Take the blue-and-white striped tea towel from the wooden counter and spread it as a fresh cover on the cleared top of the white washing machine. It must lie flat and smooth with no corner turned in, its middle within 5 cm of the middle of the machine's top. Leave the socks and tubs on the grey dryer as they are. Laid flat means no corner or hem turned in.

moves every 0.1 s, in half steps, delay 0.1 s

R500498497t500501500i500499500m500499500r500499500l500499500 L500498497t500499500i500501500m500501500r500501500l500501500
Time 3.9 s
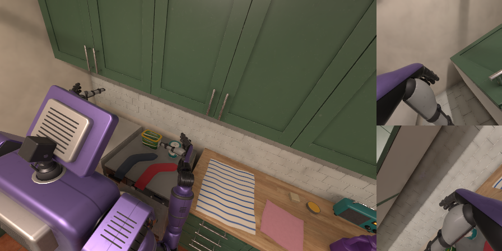C536 R510702475430502572572505569168t526482716i537682718m507683719r478684713l451681680e520798325 L332663553512496599599495488168t526518716i537318718m507317719r478316713l451319680e311774463

R504498493500500497500t500509501i500491501m500491500r500491500l500494504 L507506498500502503500t500491501i500509501m500509500r500509500l500507504
R510498482498500493500t500512501i500486501m500488500r500488500l500492504 L519522495501506508500t500488501i500514501m500512500r500512500l500508504
R519500471495500488500t500515501i500487500m500488500r500488500 L536538494502510517500t500485501i500513500m500512500r500512500
R529502462491500485500t500513500i500489500m500488500r500488500 L552552494501514521500t500487500i500511500m500512500r500512500l501507503e441538452
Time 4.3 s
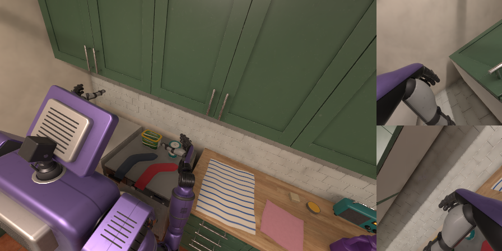C536 R511702472430505572572504569152t526493717i537669720m507673719r478673713l451673684e522797323 L335667553515497599599500485152t527507717i537331720m507327719r478327713l452329685e309776461

R536502460491500482500t500512500i500488500m500488500r500488500l500499501 L563560492501518521500t500488500i500512500m500512500r500512500l500509504e437534451
R537502458492498481500t500512500i500488500m500488500r500488500l500498501 L570560490499520523500t500488500i500512500m500512500r500512500l499513504e443532453
R539502459492498481500t500513500i500488500m500488500r500488500l500496502 L575558487499522523500t500487500i500512500m500512500r500512500l499512502e449524458
R540504461493500484500t500512500i500488500m500488500r500488500l500494503 L579554482499524523500t500489500i500512500m500512500r500512500l499511500e454516465
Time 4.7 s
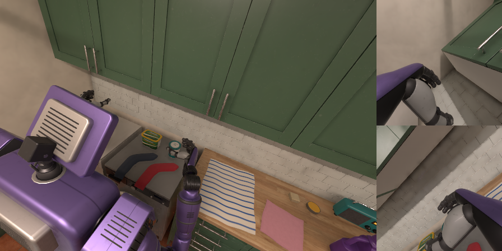C536 R519704464432519571572499569120t526509718i537654719m507657719r478657713l451671685e535792316 L351680551528500596595517473120t527491718i537346719m507343719r478342713l453347692e297783451

R540504461493498484500t500510500i500488500m500488500r500488500 L579552480498524522500t500490500i500512500m500512500r500512500l500507499e460510473
R540504463493498484500t500509500i500488500m500488500r500488500l501492503 L579548477498522519500t500490500i500512500m500512500r500512500l500509499e470506480
R544502466494498485500t500509500i500488500m500488500r500488500l501489504 L583542475498524519500t500490500i500512500m500512500r500512500l500511500e476502488
R542504467494498485500t500509500i500488500m500488500r500488500l500488502 L584540473498524519500t500491500i500512500m500512500r500512500l500511500e479500493
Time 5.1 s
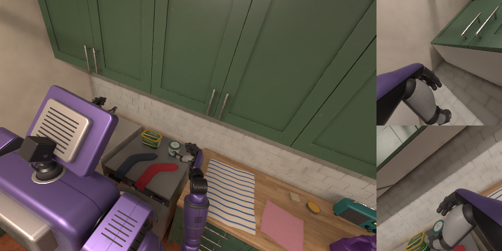C536 R528706456435531569571494570090t526523718i537638719m507641719r478641713l452660690e546785306 L370692546542506591585532459090t527477718i537362719m507359719r478359713l452359691e288786444

R542504467496500483500t500508500i500488500m500488500r500488500l499488500 L584538471497524516500t500491500i500512500m500512500r500512500l500512500e484498497
R542502467497500485500t500508500i500488500m500488500r500488500l499491499 L584534468497526516500t500491500i500512500m500512500r500512500l500512500e486496501
R544504466496500486500t500509500i500495500m500488500r500488500l500489500 L583532465497526516500t500490500i500505500m500512500r500512500l500505500e486494504
R542504467496500486500t500509500i500495500m500495500r500495500l500487500 L585530463499526514500t500490500i500505500m500505500r500505500l500504500e486492507
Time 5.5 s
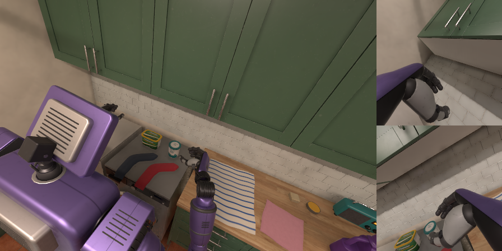C536 R538708449439541568570488571063t526534718i537622720m507625719r478625713l452644691e553779298 L389701540555513582573541445062t527465718i537378720m507375719r478375713l452375691e285787442

R544504469496498486500t500510500i500497500m500496500r500496500l500488500 L583526462500528513500t500496500i500501500m499500500r500504500e487490510
R544504469496498486500t500501500l500487500 L583526459500528513500t500495499i500507499m500502499e486488514
R544504469496500486500t501509498i500492499m500494499l500490500 L580524457501528514500t500497500i500502500m500503500e484484516
R545504467496500486500t500501500i500499500m500499500l500495500 L579522454501530514500t500494499i500503500m500502500e485484519
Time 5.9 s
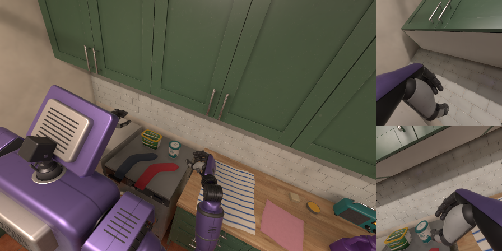C536 R548710442443549566568482572050t526542718i537618719m507619719r478619713l452627691e557775289 L409708531567520571557548433049t527457717i537383719m507380719r478381713l452377691e284786443

R545504464496500486500t500511498i500495499m500498499l500498500 L578520453501532511500t501483497i500507498m500504499e481480523
R544504466496500486500t499500501i500504500m500502500l500499500 L575518453501534511500t500497500i500501500m500501500e477476525
R544504466496500486500 L573516452502534510500t499505502i500496501e476474527
R545504464496502486500 L570516449504534508500t499509502e476470529
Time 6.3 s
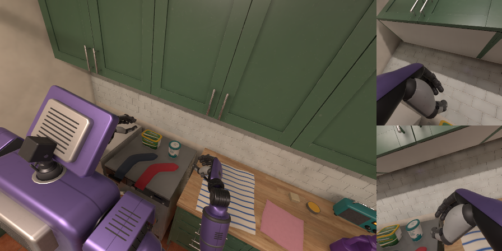C536 R559712435449557565566477572042t526548717i537616719m507617719r478619713l452623691e559771283 L427714520579526555536554424037t527448716i537386719m507383719r478381713l452377691e281784446

R546504463496502486500 L570516446504536508500e475468531
R546506463497500485500 L569512448505536507500e478466533
R545506464497500485500 L566512445505536507500e482464537
R546506463496502486500 L567512444505536507500e487462541
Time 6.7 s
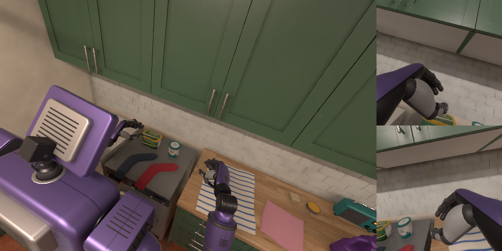C536 R570713427457563564563471572046t526546718i537618719m507618719r478619713l452623691e559770276 L444718507589529535513558419046t526454718i537382720m507382719r478381713l452377691e277778451

R545506462496502486500 L565510442505536507500e493462543
R545506462496502486500 L564506441505536504500e499460546
R546506460496502486500 L564506441505534504500e506458549
R546506460497502485500 L565504442505534504500e516456550
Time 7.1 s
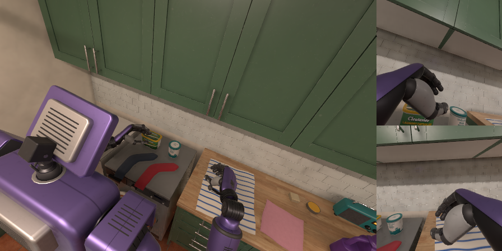C536 R581716418465569563561466571046t526546718i537618719m507618719r478619713l452623691e557769271 L460722493594533512489561422046t526454718i537382720m507382719r478381713l452377691e276771459

R546508460497502485500 L565502440505534504500e524454553
R545508462496504486500 L565500437506532505500e532452555
R545508462496504486500 L566500438506530505500e541452554
R543508460496502486500 L568498437505530504500e548448555
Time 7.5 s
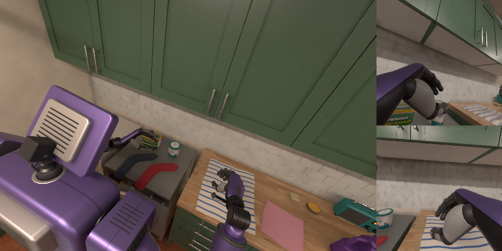C536 R592718410475574563559460570046t526546718i537618719m507618719r478619713l452623691e555769267 L475724478593536490468564430046t526454718i537382720m507382719r478381713l452377691e281763469

R543510460496502486500 L568496437505528504500e555446556
R545510462496504486500 L569494438507526504500e565446553
R543510463497504487500 L570494433509524505500e572444551
R542510462497504487500 L570492433508520506500e578444546
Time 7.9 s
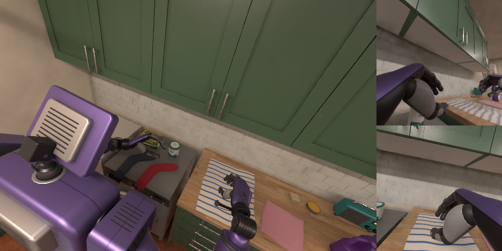C536 R603720401485577562556454569046t526546718i537618719m507618719r478619713l452623691e552770263 L491725463588539472452566442046t526454718i537382720m507382719r478381713l452377691e293753480

R542512462497504487500 L573488433506518505500e585446539
R540510463497502487500 L576488433507516504500e589446534
R540510463497502487500 L576488433509514505500e594446528
R540514463496504489500 L577490431511512506500e597450520
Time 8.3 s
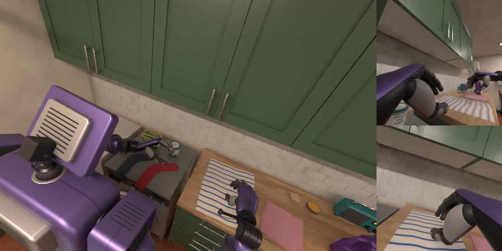C536 R613723393495579562552450569046t526546718i537618719m507618719r478619713l452623691e549772260 L507724447581543461442567453046t526454718i537382720m507382719r478381713l452377691e311742488

R540512463499504489500 L577488431511510506500e599452514
R539512465499504489500 L577488431511508506500e599456506
R539516465499506489500 L577492431510506503500e599460499
R536516465499506489500 L578494430510504503500
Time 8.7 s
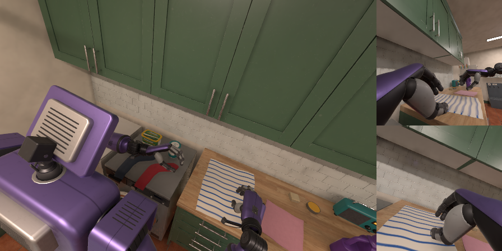C536 R623726385504579561550446568046t526546718i537618719m507618719r478619713l452623691e545773258 L524724432575550457435567464046t526454718i537382720m507382719r478381713l452377691e332731491

R536518465499504489500 L577500431512502505500
R539518465499504489500 L577500431512502505500
R538522466498504490500 L576506433513502503500
R537522468498506490500 L576510436512502502500e589480467
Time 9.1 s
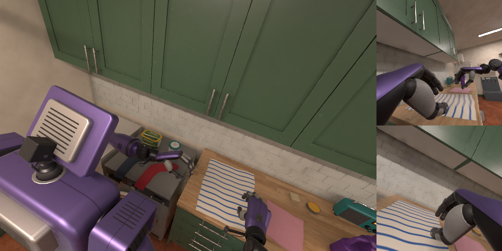C536 R632731378513579560547442566046t526546718i537618719m507618719r478619713l452623691e541776257 L541726417571556458431567472046t526454718i537382720m507382719r478381713l452377691e354722488

R535524467499506489500 L575518437512500502500
R535528467499506489500 L573522436513500503500
R535532467499506489500 L572530435512500505500
R534532468500506490500 L569536438512498502500
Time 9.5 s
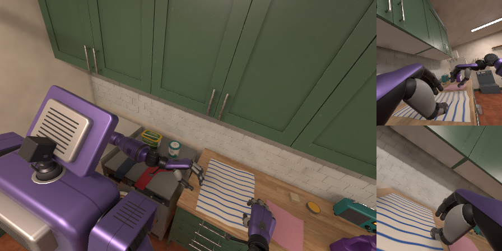C536 R641737371522578559544438565046t526546718i537618719m507618719r478619713l452623691e536778256 L558732403567562460428566481046t526454718i537382720m507382719r478381713l452377691e374716481

R531532469500506490500 L564542444512498502500e567514447
R527530473499506492500 L555544449510500500500e559510450
R522524479499504494500 L545534462507500501500e544516456
R516518484499504494500 L531528471506498499500e532522464
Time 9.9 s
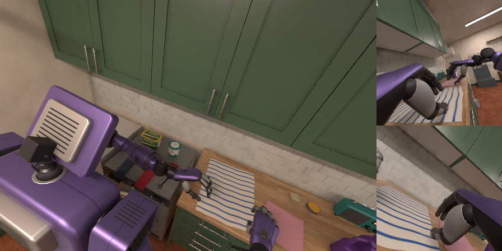C536 R648744365529576558542435563046t526546718i537618719m507618719r478619713l452623691e531782256 L571743392565567463425565487046t526454718i537382720m507382719r478381713l452377691e390714470

R509510489 L517516483504498498500e518518478
Le505516491
hold
L498494499500498500500
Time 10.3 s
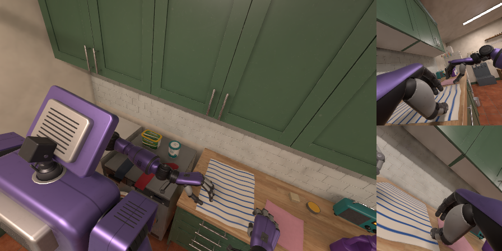C536 R651746363532575558542434563046t526546718i537618719m507618719r478619713l452623691e529783256 L575747389565568465425565488046t526454718i537382720m507382719r478381713l452377691e395716465

hold
L500498497
hold
hold
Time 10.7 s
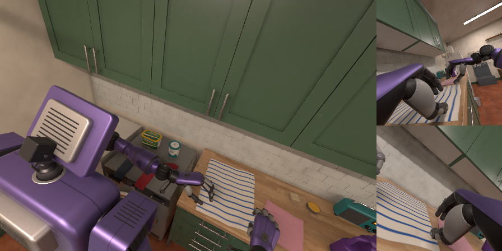C536 R650746363532575557542434563046t526546718i537618719m507618719r478619713l452623691e529783256 L575746389565568466425565488046t526454718i537382720m507382719r478381713l452377691e395716465

R498496496 L497496497
hold
hold
hold
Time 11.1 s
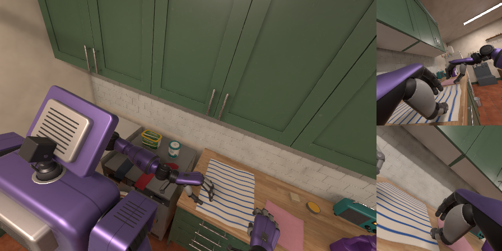C536 R650746363532575557542434563046t526546718i537618719m507618719r478619713l452623691e529783256 L574746389565568466425565488046t526454718i537382720m507382719r478381713l452377691e394716465

L500500497
R497500497 L500502497
R497504497 L497504497
R500508497 L498506499
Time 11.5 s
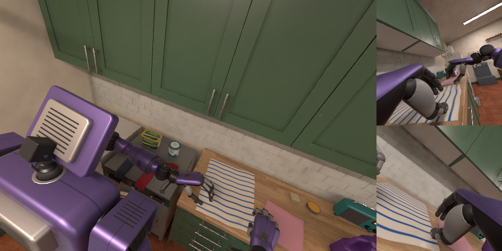C536 R650746363532575557542434563046t526546718i537618719m507618719r478619713l452623691e529783256 L575746389565568466425565488046t526454718i537382720m507382719r478381713l452377691e395716465

R500510497 L500508497
R500508497 L500508497
R498506499 L497508497
R498506499 L497508497
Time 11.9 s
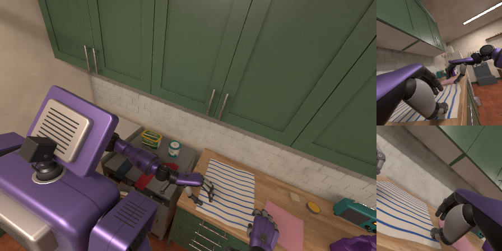C536 R650748363532575557542434563046t526546718i537618719m507618719r478619713l452623691e527784256 L575748389565568466425565488046t526454718i537382720m507382719r478381713l452377691e394718464

R498508499 L498508499
R500508497 L500508497
R500506497 L500508497
R498506499 L497508497
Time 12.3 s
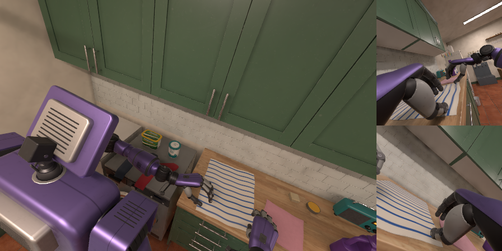C536 R650750363532575557542434563046t526546718i537618719m507618719r478619713l452623691e526785256 L575751389565568466425565488046t526454718i537382720m507382719r478381713l452377691e394720464

R498508499 L497506497
R500508497 L498508499
R500496497t500498500 L500496497
Rt500496500 Lt499504501
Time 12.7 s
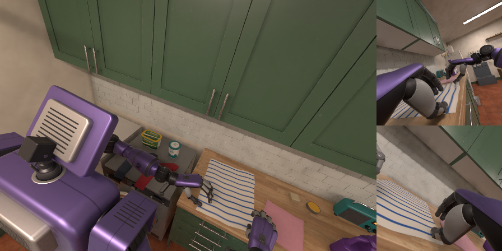C536 R650752363532575557542434563043t526549717i537618719m507618719r478619713l452623691e526785256 L574752389565568466425565488043t527451717i537382720m507382719r478381713l452377691e394722464

hold
Lt499501500
Rt500499501 L498500499
hold
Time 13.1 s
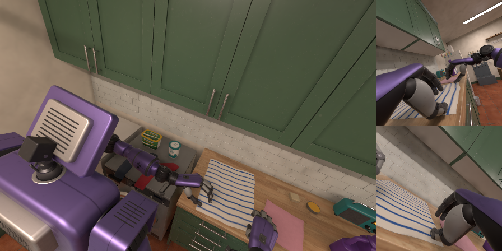C536 R650751363532575557542435563046t526546717i537618719m507618719r478619713l452623691e526785256 L575751389565568466425565488045t526454718i537382720m507382719r478381713l452377691e394721464

R498500499 L500500497t500502500
R498506499 L500506497
R500510497 L500510497
R500510497 L498510499t499503501
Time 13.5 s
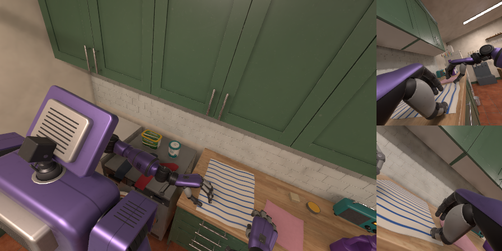C536 R650751363532575557542435563044t526548718i537618719m507618719r478619713l452623691e526785256 L574752389565568466425565488043t527452717i537382720m507382719r478381713l452377691e394721463

R501510498t500496500 L501510498t499505501
Rt500494501 L501508498t498507501
R500508500t500493501 Lt497509502
Rt499492501 Lt497510502
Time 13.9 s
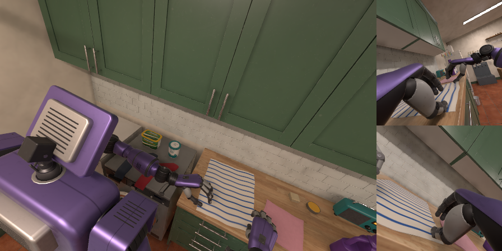C536 R650752363532575557542435563042t527550717i537618719m507618719r478619713l452623691e525785256 L574752389565568466425565488041t528449716i537382720m507382719r478381713l452377691e394722463

Rt499491502 Lt497511502
R500506500t500490502 Lt497512502
R499502502t500489502 L501502498t496513502
R493502505t500489502 L496500499503496500500t496514502
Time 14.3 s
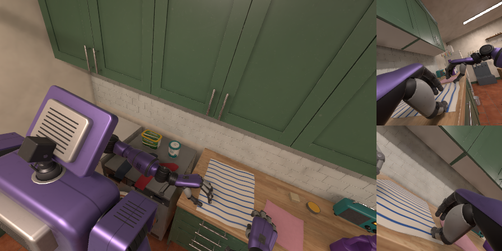C536 R650752363532575557542435563043t526549717i537618719m507618719r478619713l452623691e525785256 L574752389565568465425565488041t528449717i537382720m507382719r478381713l452377691e394722463

R482502503t500489502 L481500498507486501500t496514502
R466504500t500489502 L466502498512478502500t496514502
R451506496 L454504493513476503500e485524503
R442506491 L448506491515476504500t497512502e486516504
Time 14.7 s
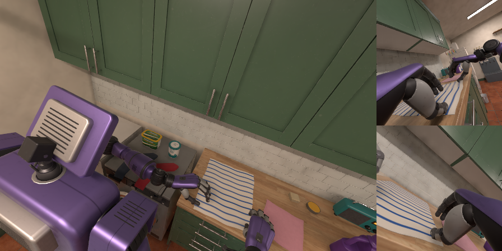C536 R645751364532575557542434563046t526546718i537618719m507618719r478619713l452623691e523786255 L569751390568570478427566482046t526454718i537382720m507382719r478381713l452377691e392726463

R439506486 L443508487515478504500
R439506483t501490501 L443508484513478506500e492534488
R443508479 L450510482514478509500e499540476
R452508476 L460510480515478510500t498510501e514524473
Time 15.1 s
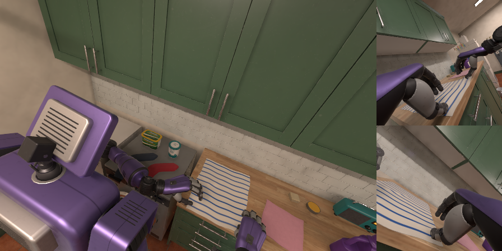C536 R632751361534575557542434562046t526546718i537618719m507618719r478619713l452623691e512789253 L557751390570571497431567474047t525455718i537382720m507382719r478381713l452377691e389733461

R464508478500496503500 L469510477515478510500e525514466
R478504482 L481504479511482509500e522526458
R489490488t500491502 L492490488506490508500t499511501e510526469
R491482482502498501500 L491482485505498504500
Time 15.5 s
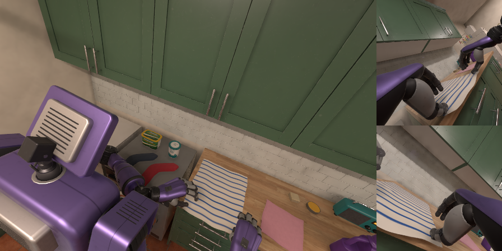C536 R625750357533575558542434562049t527543718i537618719m507618719r478619713l452623691e504791250 L550750387566574513432566468048t525457718i537382720m507382719r478381713l452377691e394740452

R482480456504498498500t499496501 L475480464504502498500
R468486432509498495500t499504499 L458488444504504493500t501499500
R464506424516500490500t499507498e425526519 L451506437507506488500t502492499e462570479
R473532439519500490500t500507499e415536544 L458532450509506486500t502491499e440608463
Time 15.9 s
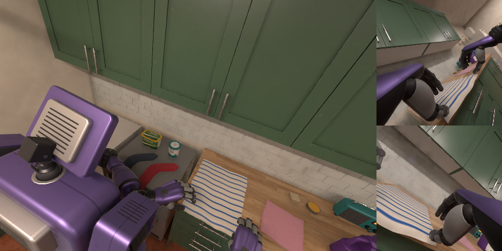C536 R620747346536570561538429559052t526540719i537618719m507618719r478619713l452623691e498791248 L544747379569571514434569471055t525463719i537382720m507382719r478381713l452377691e394744448

R482556462520498491500e426538558 L470552470504508485500e421618461
R491564485518498491500t500502500e445534566 L483560489504508485500e410610465
R502568507512498495500e468528567 L494562511503506487500e410594470
R510558526510498498500e490520559 L504552529502506488500t500499500e430556491
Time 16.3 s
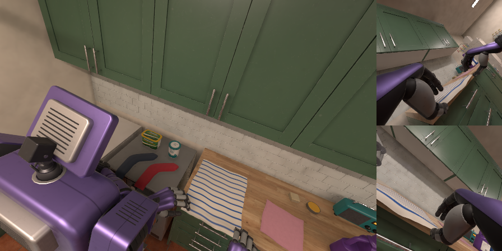C536 R617757340542556571530417547047t526545718i537618719m507618719r478619713l452623691e477800261 L539757374576563514440577478047t526455718i537382720m507382719r478381713l452377691e381768439

R518538541506500499500 L514536543501504493500
R518518541 L515516541
R509504520 L507504524
hold
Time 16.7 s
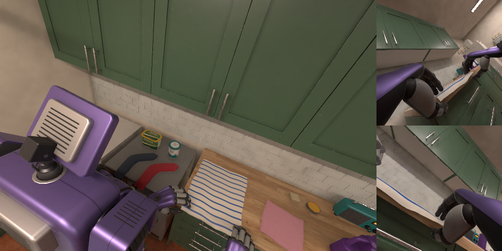C536 R620764349543552574529415543047t526545718i537618719m507618719r478619713l452623691e475803272 L542764383579560513443580480046t526455718i537382720m507382719r478381713l452377691e371775438

hold
R498500499500500500500 L500500497
hold
hold
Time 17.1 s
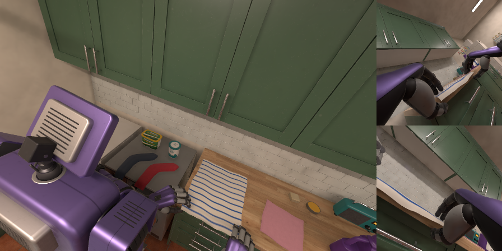C536 R620764349542553574529415544047t526545718i537618719m507618719r478619713l452623691e476803271 L542764383579560513443580480046t526455718i537382720m507382719r478381713l452377691e371775438

L498498499
Rt500503500i500499500m500498500r500497500l500497500 Lt500497500i500503500m500502500r500502500l500502500
R500498497t500505500i500496500m500496500r500495500l500495500 L500498497t500495500i500506500m500505500r500505500l500505500
R500496497t500505500r500495500l500495500 Lt500495500i500506500
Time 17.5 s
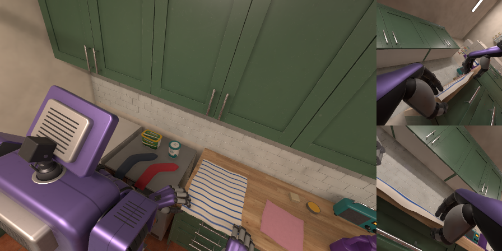C536 R620764348542553574529415544044t526547718i537618719m507617719r478617713l452621691e476803271 L542764383579560513443580480043t526453718i537384720m507383719r478382713l452378691e371775438

R498494496t500505500i500496500m500496500r500495500l500495500 L499494494t500495500i500506500m500505500r500505500l500505500
R497492495t500499500i500496501m500496501r500495500l500495500 L501492493t500495500i500506500m500505500r500505500l500505500
R496490492m500496501r500495500l500495500 L499490492t500495500i500506500m500505500r500505500l500505500
R496490489i500495500m500495500r500495500l500495500 L499492489t500495500i500506500m500505500r500505500l500505500
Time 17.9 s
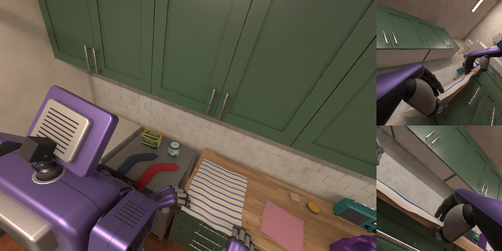C536 R620763348542553573529415544036t526550718i537612720m507612720r478610713l452614691e476803270 L542763382579560513443580480029t527446718i537392720m507390719r478389713l452385691e371775438

R495492488i500493500m500494500r500495500l500495500 L497492487t500495500i500506500m500505500r500505500l500505500e502494507
R496492489i500493500m500494500r500495500l500495500 L497490487t499495500i500506500m500505500r500505500l500505500e502492510
R498492490i500494500m500495500r500495500l500495500 L500490490t499495500i500506500m500505500r500505500l500505500
R498492493i500493500m500494500r500495500l500495500 L502490491t500495500i500507500m500505500r500505500l500505500
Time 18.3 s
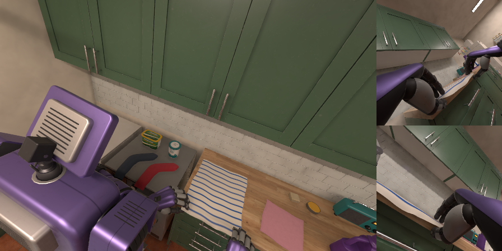C536 R619761346543553573529415544030t526548718i536604720m507605720r478604713l452608691e476802269 L542761380579560513443580480016t526440718i537400720m507397719r478396713l452392691e373774437

R500492497i500493500m500494500r500495500l500495500 L503492497t500495500i500507500m500505500r500505500l500505500
R500490500i500493500m500494500r500495500l500495500 L503492500t500495500i500507499m500505500r500505500l500505500
R502490501i500493500m500494500r500495500l500495500 L503492503t500495500i500507499m500505500r500505500l500505500
R501492498i500493500m500494500r500495500l500495500 L503490500t500495500i500506500m500505500r500505500l500505500
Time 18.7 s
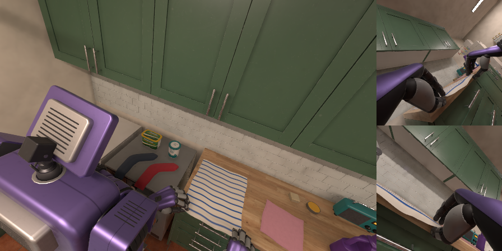C536 R619760346542553574529415544022t526548718i537596720m507597720r478597713l452601691e477802268 L543759379579560513443580480002t526434718i537408720m507403719r478402713l452399691e374774437

R500494497i500492499m500494499r500495500l500495500 Lt500494500m500505500r500505500l500505500
R498494496m500494500r500495500l500494500 L499496494t500492499m500505500r500505500l500505500
Rt500507499m500499499r500495500l500495500 L498496496t500497499i500503499m500506500r500505500l500505500
Rt501516497i500494498m500498499 Lt501487496i499509497m500503498r500504500l500504500
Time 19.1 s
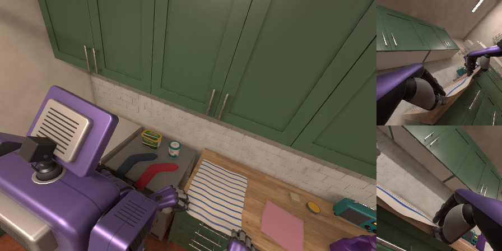C536 R619758345542553573529415544014t526549718i537587719m507589720r478591713l451594691e477802267 L543758379579560513443580480000t526433719i537409721m507409720r478409713l452405691e375773437

R500498497t500509500i501500500m500498500 Lt502475492i499514495m501505497
Rt500505501i500501501 Lt503465487i498519492m501507495
Rt499503501 L500498497t503466487
Rt500506500
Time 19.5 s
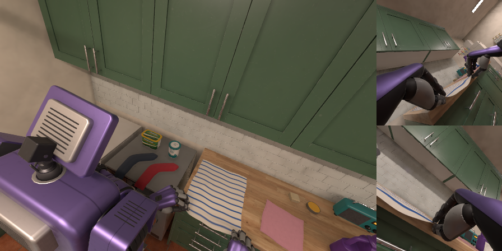C536 R619758345542553574529415544001t527560718i537587720m507587719r478588713l451592691e477802267 L543758379579560513443580480000t526430718i538409721m507410719r478412713l452408691e375773437

Rt500507500 Lm500507497
Rt500507500
Rt500507498i500497499m500498499
Rt501517495i499491497m500495498
